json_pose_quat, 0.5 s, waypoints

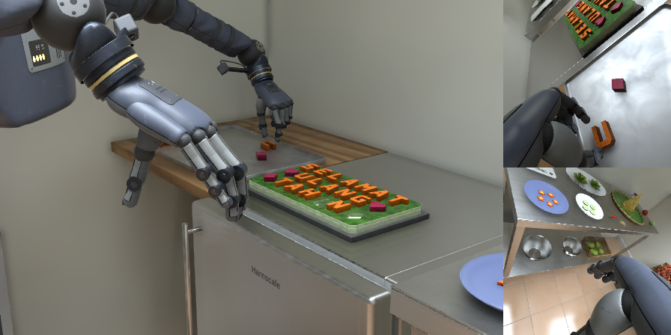R 473 -386 252, 0 0 -100, 100 0 0, 96, tips 15 -12 123, 21 106 124, 4 106 125, -13 107 122, -28 104 102. L 368 675 41, 0 0 -100, -73 68 0, 23, tips 15 -20 124, 15 -74 125, 6 -44 74, -10 -40 66, -22 -39 60. Base. Camera 696 -1068 510, -20 93 -30, 98 21 -2
{"right": {"position": [0.473, -0.386, 0.252], "rotation": [0.000, 0.707, 0.707, 0.000], "gripper": 0.096, "thumb": [0.015, -0.012, 0.123], "index": [0.021, 0.106, 0.124], "middle": [0.004, 0.106, 0.125], "ring": [-0.013, 0.107, 0.122], "little": [-0.028, 0.104, 0.102]}, "left": {"position": [0.368, 0.675, 0.041], "rotation": [0.000, -0.400, 0.917, 0.001], "gripper": 0.023, "thumb": [0.015, -0.020, 0.124], "index": [0.015, -0.074, 0.125], "middle": [0.006, -0.044, 0.074], "ring": [-0.010, -0.040, 0.066], "little": [-0.022, -0.039, 0.060]}, "base": [0.000, 0.000, 0.000]}

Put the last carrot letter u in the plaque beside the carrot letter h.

{"left": {"position": [0.368, 0.676, 0.025], "gripper": 0.028, "thumb": [0.015, -0.017, 0.124], "index": [0.015, -0.076, 0.125], "middle": [0.006, -0.043, 0.074], "little": [-0.022, -0.039, 0.059]}}
